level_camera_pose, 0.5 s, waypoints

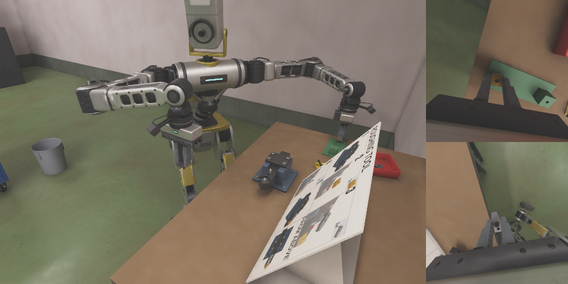R -85 402 596, 0 100 0, -83 0 56, 17. L 554 494 927, 0 100 0, -43 0 -90, 25. Base. Camera 524, 0 49 87, 100 -1 0
R479601399500600500417500556017 L639624482500600500457500410025 B500500500

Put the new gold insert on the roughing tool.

R479601399500600500417500556000 L637613481500600500456500410001
